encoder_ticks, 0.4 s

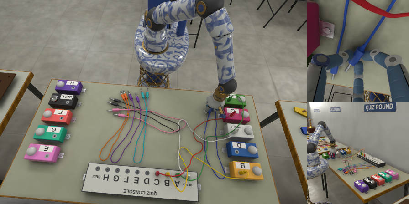R joints -45 47 -4 97 10 38 139, 408 336 21, -7 3 -100, -26 -97 -1, 15, tips 0 -17 146, 13 9 144, -12 9 145. Torso joints 529. Base. Camera 857 23 844, -49 -1 -87, -7 100 3
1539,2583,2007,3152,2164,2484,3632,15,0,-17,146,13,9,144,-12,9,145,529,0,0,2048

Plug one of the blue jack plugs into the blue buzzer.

1534,2477,1992,3142,2147,2565,3617,1,0,0,137,-2,-3,135,4,-5,134,529,0,0,2048
